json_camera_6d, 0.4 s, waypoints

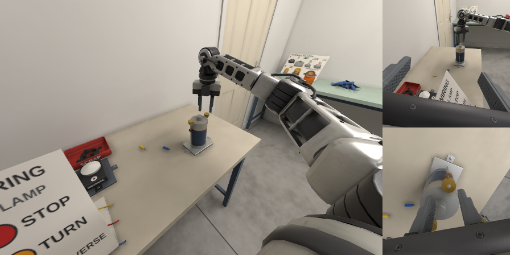R 64 -86 583, 0 81 58, 97 15 -21, 37. L -417 17 31, 54 -33 77, 77 57 -30, 110. Base. Head -29 36. Camera 476, 0 -81 -59
{"right": {"position": [0.064, -0.086, 0.583], "rotation": [0.254, -0.564, 0.786, 0.967, 0.148, -0.207], "gripper": 0.037}, "left": {"position": [-0.417, 0.017, 0.031], "rotation": [0.339, -0.753, -0.564, 0.769, 0.567, -0.295], "gripper": 0.110}, "base": [0.000, 0.000, 0.000], "head": [-0.507, 0.627]}

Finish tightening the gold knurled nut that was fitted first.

{"right": {"position": [0.048, -0.082, 0.568], "rotation": [-0.555, -0.484, 0.676, 0.832, -0.328, 0.449], "gripper": 0.037}, "left": {"position": [-0.417, 0.017, 0.031], "rotation": [0.339, -0.753, -0.564, 0.769, 0.567, -0.295], "gripper": 0.110}, "base": [0.000, 0.000, 0.000], "head": [-0.506, 0.627]}
